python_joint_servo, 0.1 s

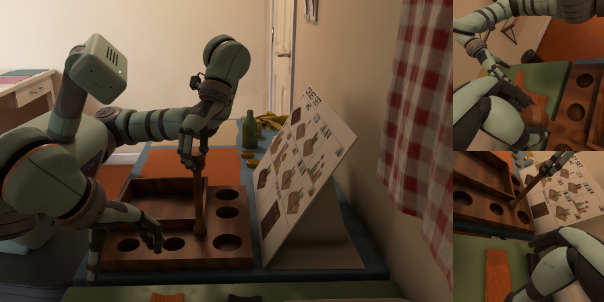R joints 121 124 -71 114 161 -91 -5, 454 -360 140, 0 -1 -100, 57 82 0, 81, tips 13 -10 103, 18 89 104, 3 90 105. L joints 123 16 -29 65 143 -128 16, 507 -124 196, 0 0 -100, 38 92 0, 27, tips 14 -19 104, 18 -58 105, 4 -58 105. Torso joints 44. Base. Camera 671 -783 482, -15 92 -37, 99 15 -2
right.servo_j([2.106, 2.156, -1.237, 1.992, 2.807, -1.589, -0.090])
right.gripper.move(0.081)
right.move_thumb(0.013, -0.010, 0.103)
right.move_index(0.018, 0.089, 0.104)
right.move_middle(0.003, 0.090, 0.105)
left.servo_j([2.147, 0.279, -0.510, 1.133, 2.493, -2.229, 0.274])
left.gripper.move(0.027)
left.move_thumb(0.014, -0.019, 0.104)
left.move_index(0.018, -0.058, 0.105)
left.move_middle(0.004, -0.058, 0.105)
torso.move(0.044)
base.move(0.000, 0.000, 0.000)

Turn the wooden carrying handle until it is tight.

left.servo_j([2.177, 0.252, -0.514, 1.032, 2.608, -2.318, 0.170])
left.gripper.move(0.012)
left.move_thumb(0.014, -0.040, 0.098)
left.move_index(0.018, -0.043, 0.101)
left.move_middle(0.004, -0.051, 0.103)
